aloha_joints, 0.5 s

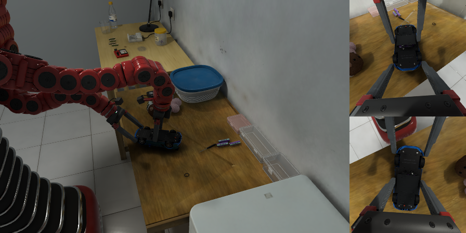R joints -42 19 24 7 -152 35 -149, 615 -88 62, -14 7 -99, 48 88 -1, 69. L joints -17 -3 -13 30 -8 -22 154, 537 -45 45, 64 -35 -68, -48 -88 0, 78. Torso joints 670. Camera 460 -881 776, 22 76 -62, 96 -29 -2
[-0.301, -0.053, -0.234, 0.523, -0.134, -0.377, 2.680, 0.97, -0.725, 0.332, 0.418, 0.130, -2.649, 0.603, -2.604, 0.86, 0.670]

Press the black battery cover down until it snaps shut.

[-0.300, -0.053, -0.234, 0.523, -0.134, -0.377, 2.680, 0.87, -0.688, 0.373, 0.415, 0.088, -2.669, 0.612, -2.567, 0.86, 0.670]
